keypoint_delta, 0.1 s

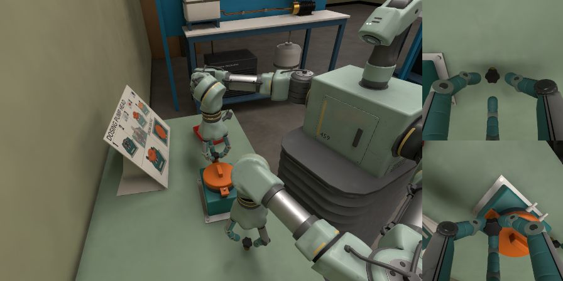R -23 526 612, 0 100 0, 36 0 -93, 21, tips 0 -19 145, 17 8 146, -14 10 145. L 61 597 351, 0 100 0, 64 0 -77, 44, tips 0 30 147, 26 -15 147, -26 -15 147. Base. Camera 669, -4 60 80, 100 7 0

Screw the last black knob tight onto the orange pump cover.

R500498500502500496498500505t500500500i500500500m501500500 L499512500503501495499501503t500500500i500500500m500500500 B500500500
